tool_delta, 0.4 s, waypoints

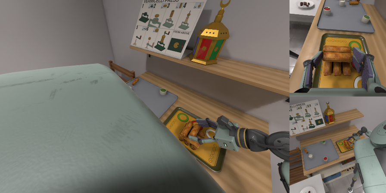R 242 422 228, -51 67 53, 66 -9 74, 84. Base. Head 58 42. Camera 516, 0 67 74, 100 0 0

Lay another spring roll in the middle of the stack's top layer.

R490499512500501499521 B500500500
